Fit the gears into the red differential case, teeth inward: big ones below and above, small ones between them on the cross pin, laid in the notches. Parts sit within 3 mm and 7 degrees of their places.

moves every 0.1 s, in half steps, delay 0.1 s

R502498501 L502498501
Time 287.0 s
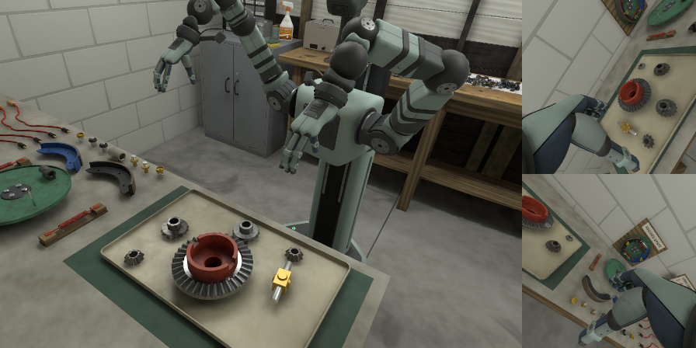C533 R447572472501600500431500428081t513490603i518589604m503590605r489590602e486542548 L524580396500600501570499572080t513510603i518411604m503411605r489410602e603545432

B503501502
B512504509
B525508517
B536511525
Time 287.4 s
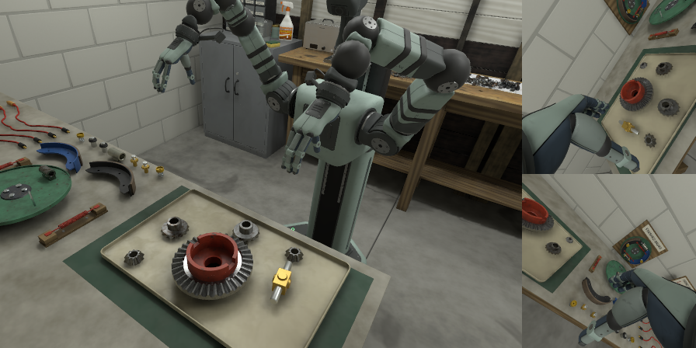C533 R447572465501600499432500426081t513490603i518589604m503590605r489590602e483542541 L526579391500600500568500573080t513510603i518411604m503411605r489410602e602545428

B545514530
B548516533
B550517534
B546516532
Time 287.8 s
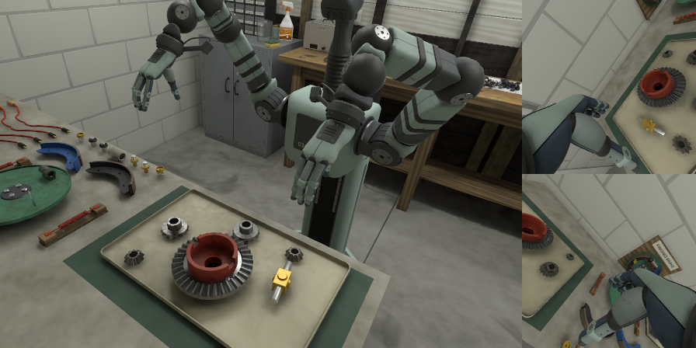C533 R443573432501600500440501420081t513490603i518589604m503590605r489590602e474542513 L529581366500600501561499580080t513510603i518411604m503411605r489410602e603545413

B541514529
B532510522
B521506515
R500498510 B509503506
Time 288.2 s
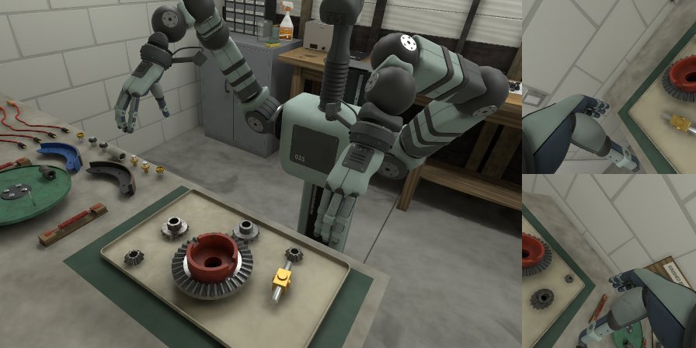C533 R444572410501600501445501416081t513490603i518589604m503590605r489590602e468542493 L534581349500600501555499584080t513510603i518411604m503411605r489410602e604545401

hold
hold
hold
hold
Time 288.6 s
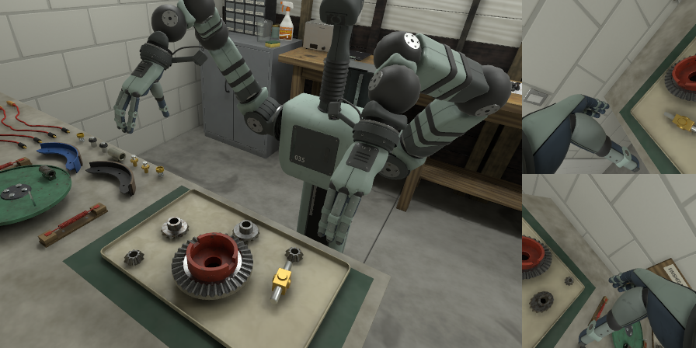C533 R445572411500600500445500416081t513490603i518589604m503590605r489590602e468542493 L534580351500600501555500584080t513510603i518411604m503411605r489410602e604545401

hold
hold
hold
hold
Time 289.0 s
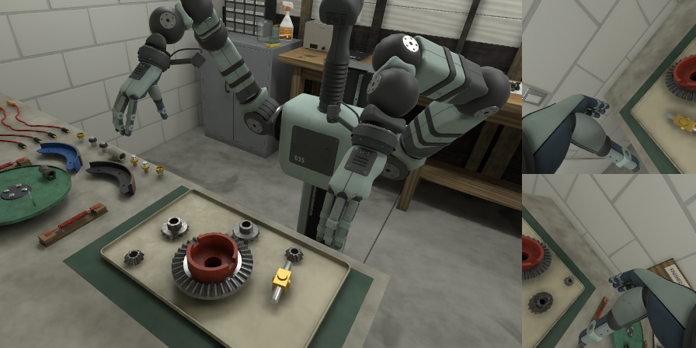C533 R444572410501600500445500416081t513490603i518589604m503590605r489590602e468542493 L534580350500600501555499584080t513510603i518411604m503411605r489410602e604545401

hold
hold
R502496501 L500496500
R502488501e500490497 L502488501e497488498
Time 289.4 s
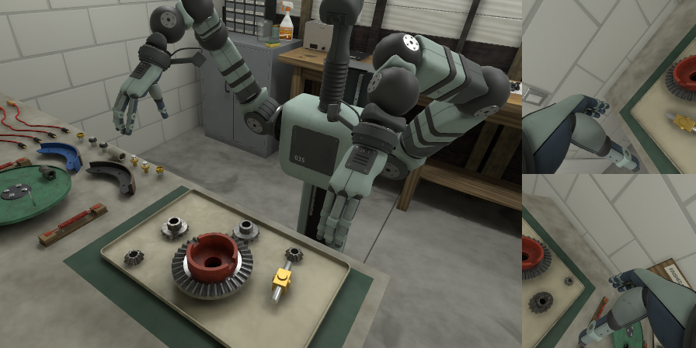C533 R444572410501600500445500416081t513490603i518589604m503590605r489590602e468542493 L534580350500600501555499584080t513510603i518411604m503411605r489410602e604545401

R500474503e500476497 L502474504e498476499
R502462504e500464497 L502462504e498464499
R503452502e504458495 L500452503e494458501
R502448501e506456492 L502448501e493456502
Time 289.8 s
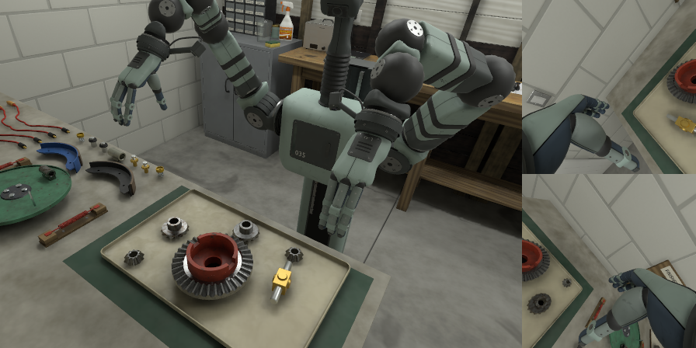C533 R444565410501600500445500416081t513490603i518589604m503590605r489590602e469535492 L534573350500600501555499584080t513510603i518411604m503411605r489410602e604538401

R502452501e503456492 L502452501e494456501
R500454503e501458496 L502454501e496458499
R500456503e500458497 L500456503e496458499
R500456503e501458496 L500456503e496458499
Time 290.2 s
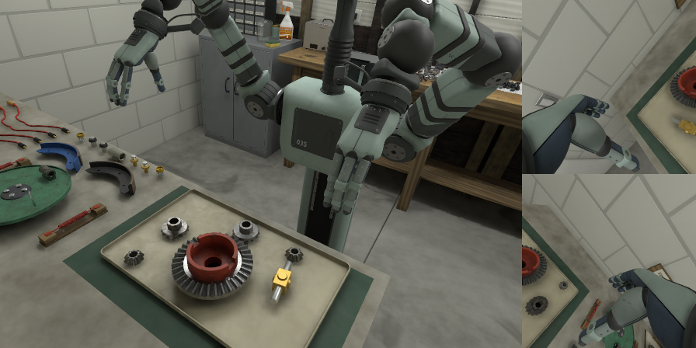C533 R444555410501600500445500416081t513490603i518589604m503590605r489590602e469526492 L534563350500600501555499584080t513510603i518411604m503411605r489410602e603529402

R502460501e498460496 L500460503e500460497
R502460501e497460498 L503460502e500460497
R500458503e498458499 L502458501e500460497
R502456504e500458497 L502456501e496458499
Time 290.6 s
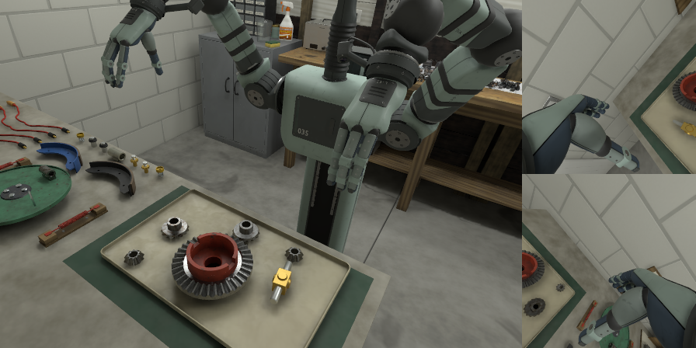C533 R444546410501600500445500416081t513490603i518589604m503590605r489590602e469517492 L534554350500600501555499584080t513510603i518411604m503411605r489410602e604520401

R502458504e500460497 L500458503e497458498
R502458501e501460496 L502456504e496460499
R502458501e501460496 L502458501e497460498
R502458501e498460496 L502458501e497458498
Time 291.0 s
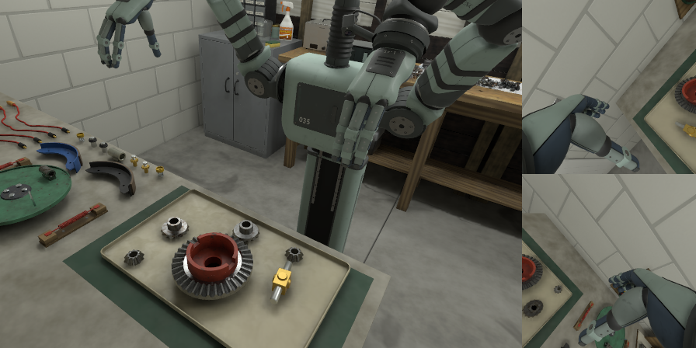C533 R444537410501600500445500416081t513490603i518589604m503590605r489590602e469508492 L534545350500600501555499584080t513510603i518411604m503411605r489410602e603511402

R500464503e494460501 L502464501e501460496
R500474503e492466501 L502474504e503466492
R502486504e493482499 L500486503
R503496502
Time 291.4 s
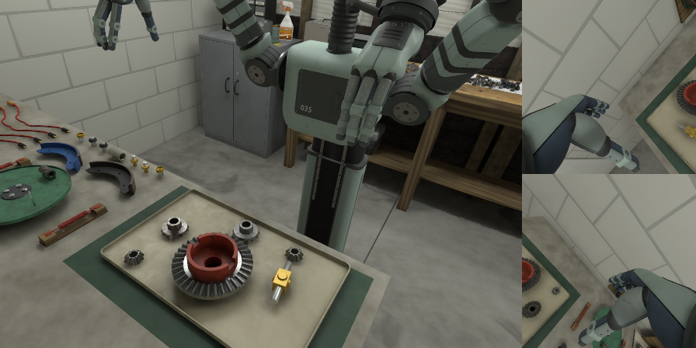C533 R444531410501600500445500416081t513490603i518589604m503590605r489590602e468501493 L534539350500600501555499584080t513510603i518411604m503411605r489410602e604504401

L502498501
hold
hold
hold
Rm500498500
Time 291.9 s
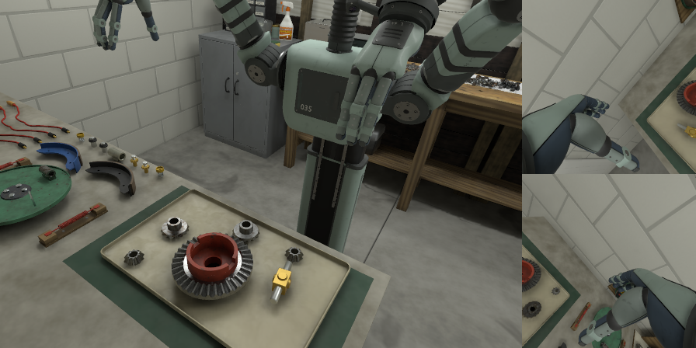C533 R444531410501600500445500416081t513490603i518589604m503590605r489590602e468501493 L534539350500600501555499584080t513510603i518411604m503411605r489410602e604504401

Ri498500500m500483498r500489501
Ri496500500m500460486r500467495
Ri496500500m501452466r501448473
Ri497500500m502466461r502456458
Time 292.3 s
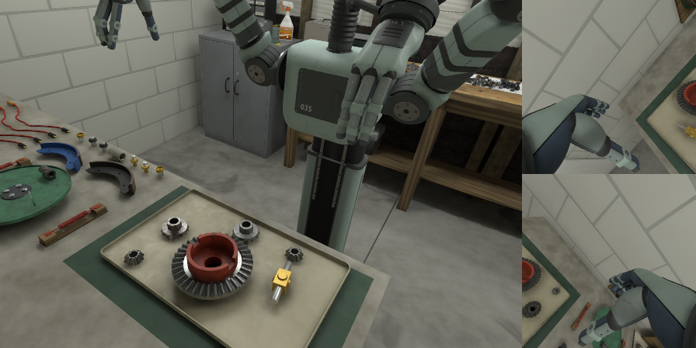C533 R444531410501600500445500416072t513490603i515589604m503560598r489567601e468501493 L534539350500600501555499584080t513510603i518411604m503411605r489410602e604504401

Rm502486471r502478460
hold
hold
R502504501497500498500t500501500m500500499 L495510509t500499500i500501500m500501500r500501500
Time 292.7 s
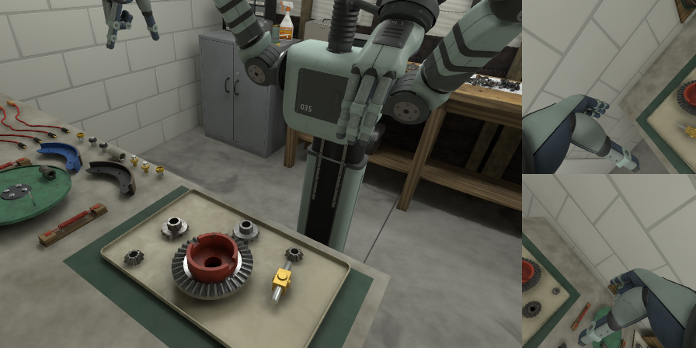C533 R444531410501600500445500416061t513489603i513589604m505537563r492533557e468501493 L534539350500600501555499584080t513510603i518411604m503411605r489410602e604504401

R504512501493498492500r500500499 L491522518t500496501i500504501m500504500r500504500
R506522502487496487500t500510503i500490503m500500499r500500498 L482540529500502500500t500493501i500507501m500508500r500508500
R510530503484496482500t500502501i500497501m499500500r500500499 L473556540t500491501i500509501m500510500r500510500
R513538503479496478500m499500500 L464572551500502500500t500489500i500510500m500511500r500511500
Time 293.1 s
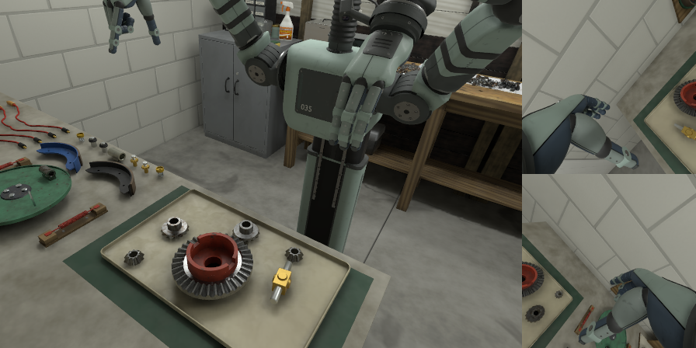C533 R446535410507600494447498415054t513494605i513584605m505537562r492533555e461506498 L531546354500600501555499583076t513505604i518417605m503416605r490416602e605506399

R514542501476494476500m500500501 L461580556500504500500t500489500i500510500m500511500r500511500
R516546500476494473500 L461586558t500498500i500499500m500501500r500505500
R516546500474494472500 L461586558500502503500t500489500i500506500m500504500r500505500
R516548500476494473500 L460586557500504503500t500498500i500501500m500502500r500501500
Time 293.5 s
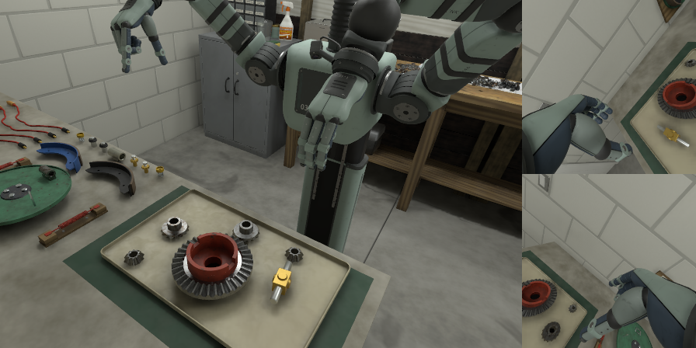C533 R449544409525594478449494414055t513493604i513584605m505537563r492533555e448518508 L523563365501600500557499582058t513496605i518424606m503425605r490427602e602508395

R517548501476492473500 L461588558t500496500i500503500m500505500r500503500e448516479
R517548501476492473500 L462586557500502500500i500503500m500504500
R518548499474494474500 L462584557500504500500t500488499i500507500r500502500
R518548499474494474500 L462584557t499500500i500499500m500501500
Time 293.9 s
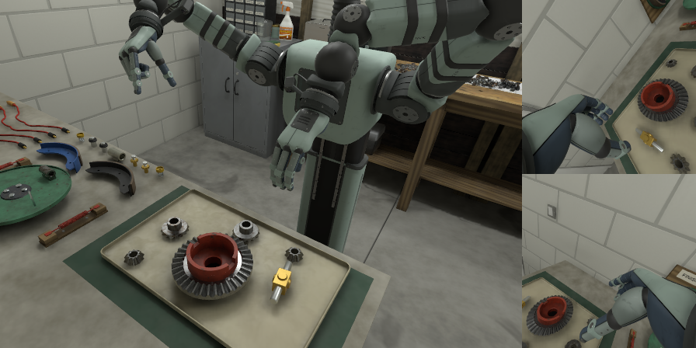C533 R453554408544582463452487413055t513493604i513584605m505537563r492533555e440534516 L514582377500600500559500581048t513491605i518429606m504430605r490430602e590510393

R518548499476494473500 L462586557t500502500i500501500
R517546498476494473500 L464586555502502501500t500505500i500499500
R520550498476494473500 L462588557502504501500e409538499
R520550498476494473500 L465582554500504500500e409542505
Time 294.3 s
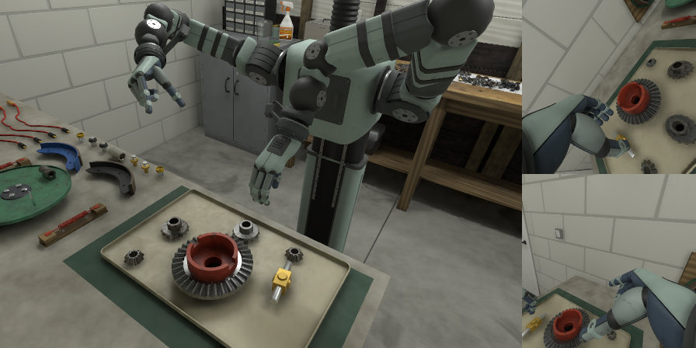C533 R456563407560564452453481414055t513493604i513584605m505537563r492533555e437548522 L506600389500600500560500580047t513490605i518431606m504431605r490430602e571516393

R520548498474494474500 L467578551
R520550498473494473500 L475568541499502502500
R520548498474494474500 L481556531
R521548496476494473500 L492540517
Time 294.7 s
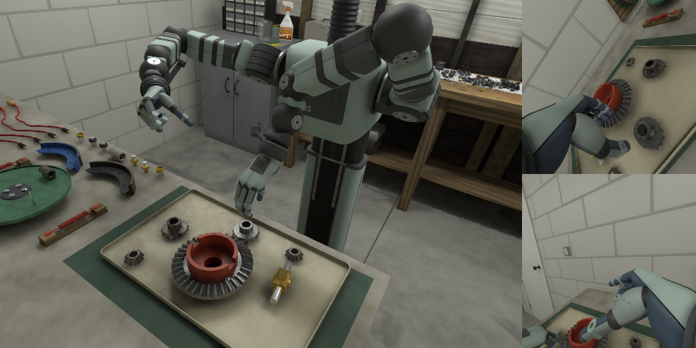C533 R460574406573541445452474416055t513493604i513584605m505537563r492533555e436557524 L499616399500600500562500579047t513490604i518431606m504431605r490430602e555524396

R522548495476494473500 L501528506
R521546496476494476500 L503512500
R520544498476494476500 L503504500
R517536498479496478500
